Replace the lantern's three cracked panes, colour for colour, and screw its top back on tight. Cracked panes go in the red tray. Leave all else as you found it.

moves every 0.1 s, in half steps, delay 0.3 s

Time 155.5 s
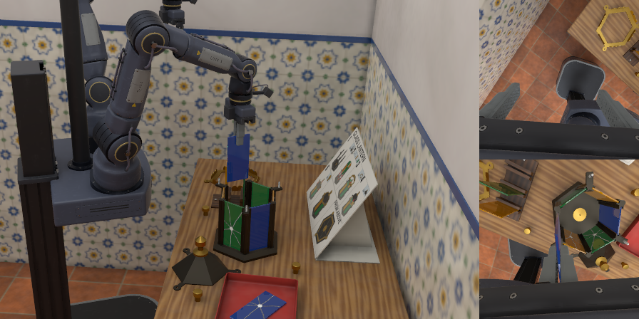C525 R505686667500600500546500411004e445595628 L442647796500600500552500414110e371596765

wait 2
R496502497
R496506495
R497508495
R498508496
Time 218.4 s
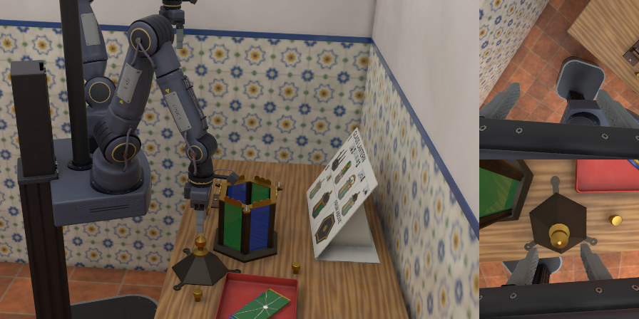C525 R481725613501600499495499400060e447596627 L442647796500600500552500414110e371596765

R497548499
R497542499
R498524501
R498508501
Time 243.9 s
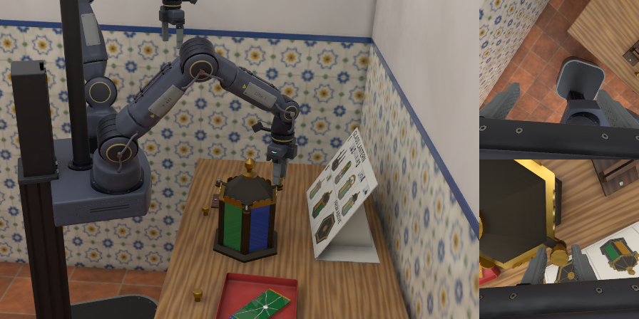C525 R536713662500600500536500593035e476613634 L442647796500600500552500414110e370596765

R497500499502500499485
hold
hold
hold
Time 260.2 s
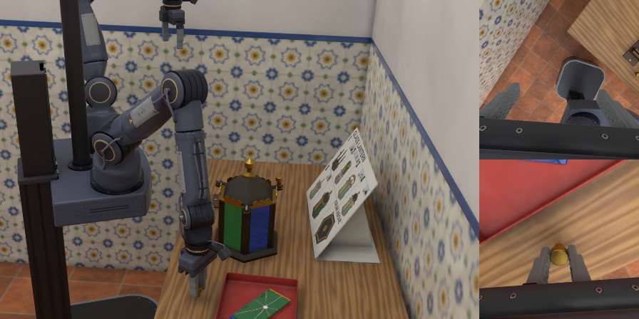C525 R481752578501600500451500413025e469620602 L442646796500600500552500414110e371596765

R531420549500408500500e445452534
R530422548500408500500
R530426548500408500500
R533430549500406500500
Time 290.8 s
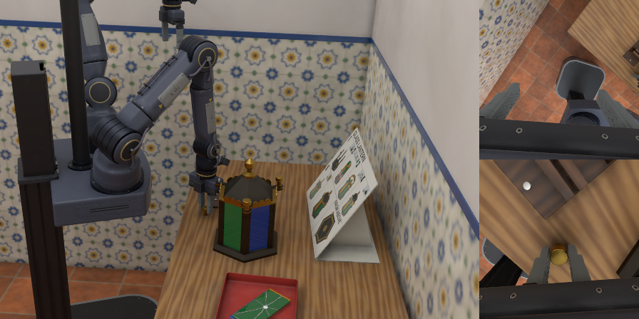C525 R479758690500600500580501440025e473622681 L442647796500600500552500414110e371596765

R511390472500438500500
R514394464498420501500
R514400460498412501500
R516402461500410500500e453466390
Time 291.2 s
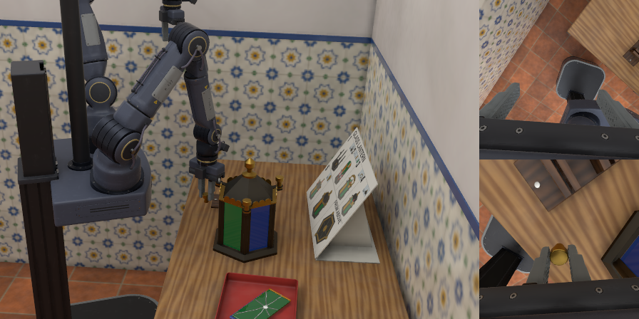C525 R480742689500600501587501450025e465609669 L442647796500600500552500414110e371596765

R516416461500412500500
R515426462500410500500
R515442462499410498500
R516456461499410498500
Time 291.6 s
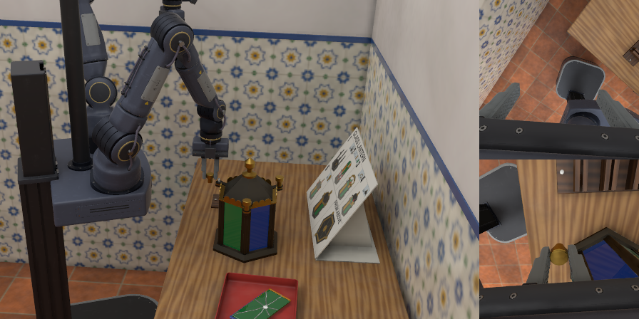C525 R483721681499600500600500508025e456599644 L442647796500600500552500414110e371596765

R515468462500410500500
R515476462500412500500
R514482464500416500500
R511488468500426500500
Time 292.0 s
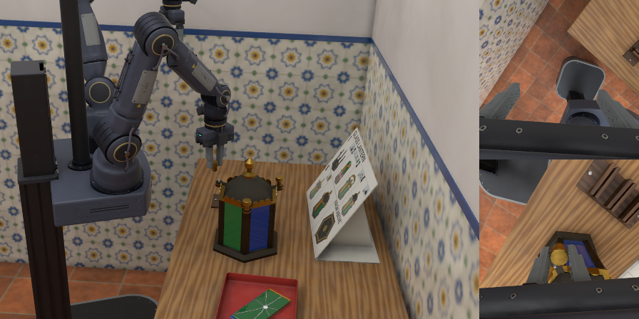C525 R487708673500600500573500568025e449597629 L442647796500600500552500414110e371596765

R507508479500450500500
R502528490500476500500
R499526498
hold
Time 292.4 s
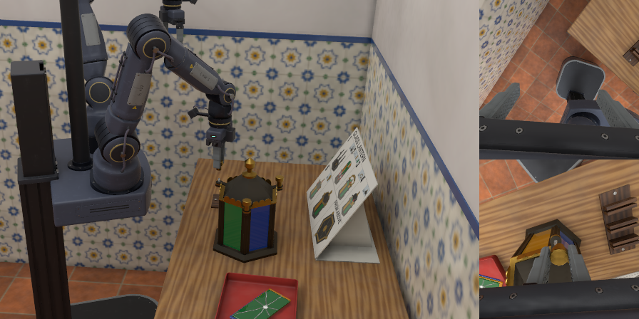C525 R490704666500600500522500598025e446597624 L442647796500600500552500414110e371596765

hold
hold
R497500499
R496506497
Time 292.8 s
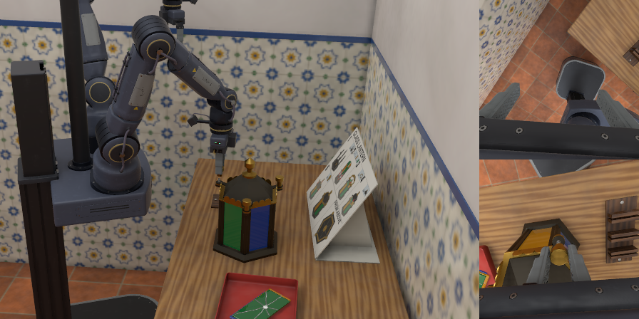C525 R491708665500600500512500599025e448598625 L442647796500600500552500414110e371596765

R496510497
R496510497
R497508499
R497510499
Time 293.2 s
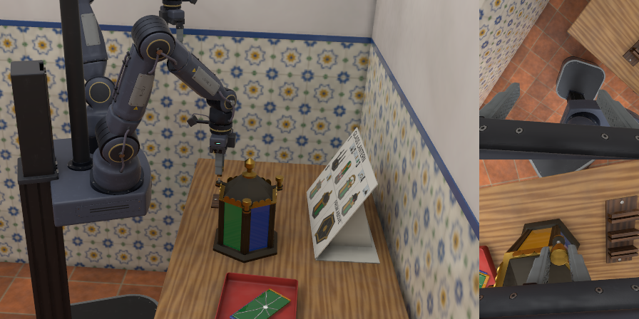C525 R491709665500600500512500599025e449598625 L442647796500600500552500414110e371596765

R497510499
R497510499
R499506498
hold
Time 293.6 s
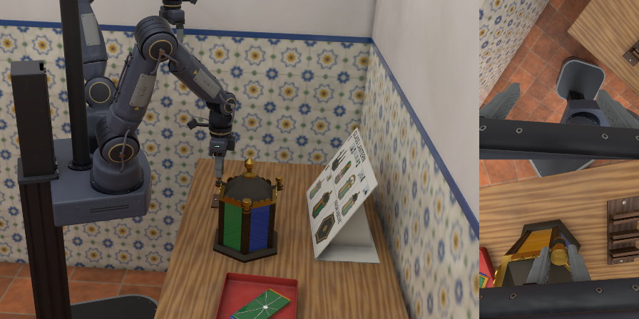C525 R491711665500600500512500599025e450598625 L442647796500600500552500414110e371596765

R499500498499500498500
hold
hold
hold
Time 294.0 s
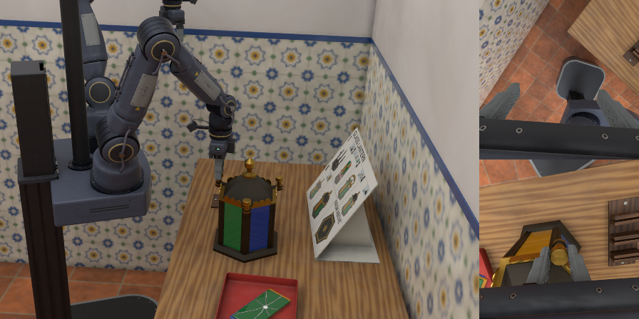C525 R491713665500600500512500599025e451599626 L442647796500600500552500414110e371596765

R499500498500550500500
R499500498500600500500
R499500498500620500500
R499500498500624500500
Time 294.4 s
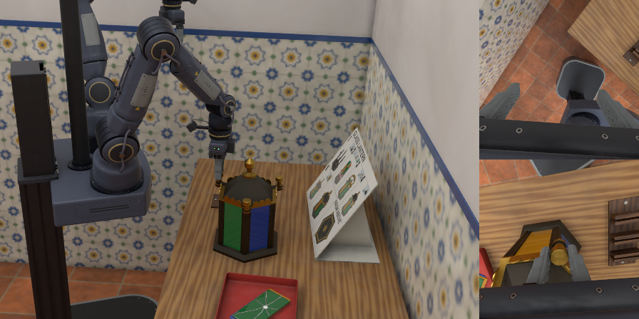C525 R491713665500600500515500599025e451599626 L442647796500600500552500414110e371596765

R499500498500626500500
R499500498500626500500
R497500499500622500500e494494523
R497500499500624500500
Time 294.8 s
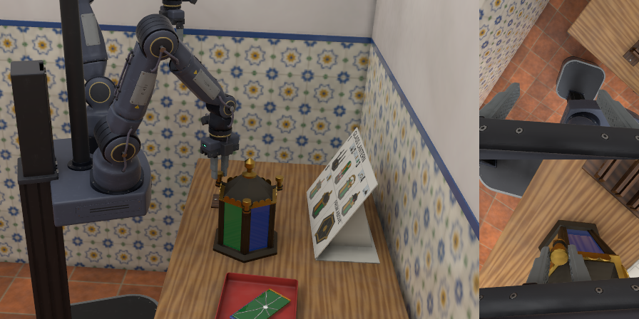C525 R491713665500600500586500552025e450598628 L442647796500600500552500414110e371596765

R497500499500624500500
R497500499500624500500
R497500499500626500500
R497500499500624500500
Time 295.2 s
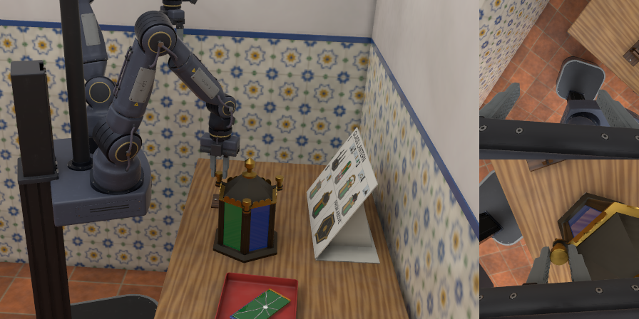C525 R491713665500600500594500466025e449596632 L442647796500600500552500414110e371596765

R497500499500624500500
R497500499500622500500
R497500499500624500500
R497500499500624500500e488496535
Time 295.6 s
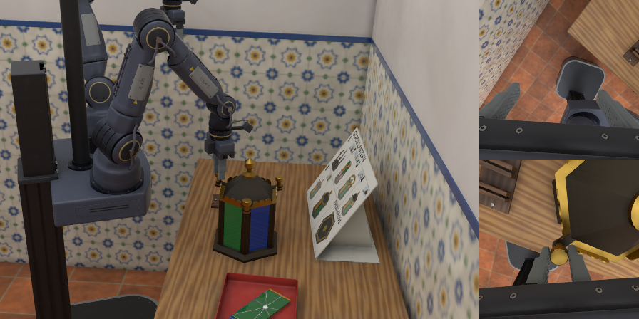C525 R491713665500600500531500405025e447595636 L442647796500600500552500414110e371596765

R497500499500622500500
R497500499500624500500
R497500499500624500500
R497500499500626500500
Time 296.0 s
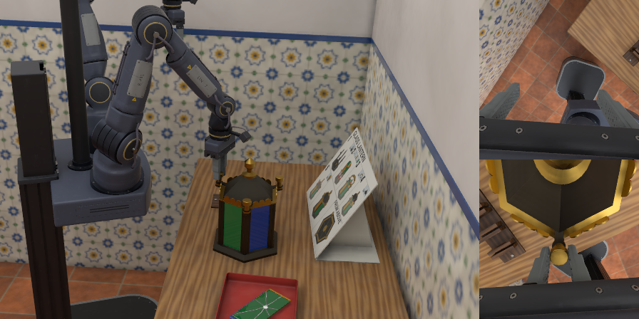C525 R491713665500600500445500416025e445594642 L442647796500600500552500414110e371596765

R497500499500624500500
R497500499500614500510
R497500499500572500500
hold
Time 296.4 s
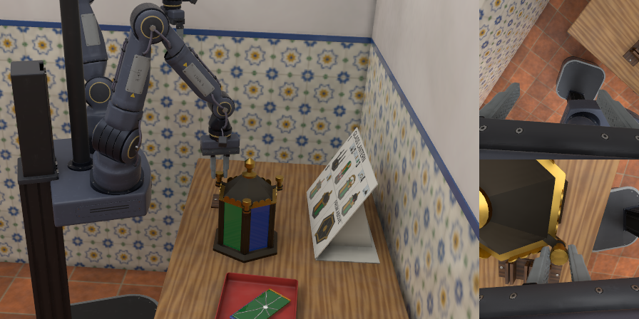C525 R491713665500600500400500491025e443594650 L442647796500600500552500414110e371596765

R497500499500504500500
hold
hold
R499498498500492500500
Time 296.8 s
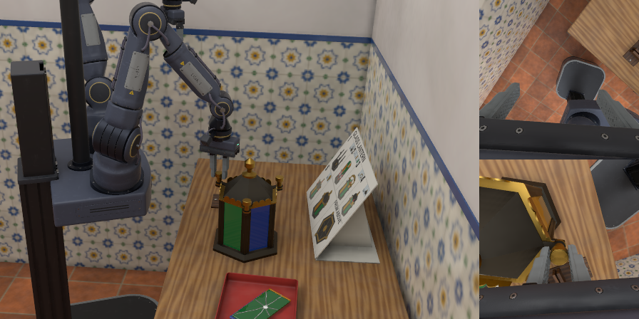C525 R491713665500600500406500534027e441594657 L442647796500600500552500414110e371596765

R499500498500450500500
R499500498500404500500
R499498498500380500500
R499498498500376500500
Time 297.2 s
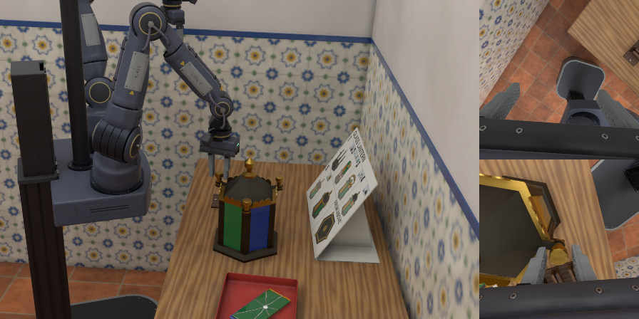C525 R491713665500600500404500529035e441594657 L442647796500600500552500414110e371596765

R497498499500376500500
R497500499500376500500
R497498499500376500500
R499498498501378502500
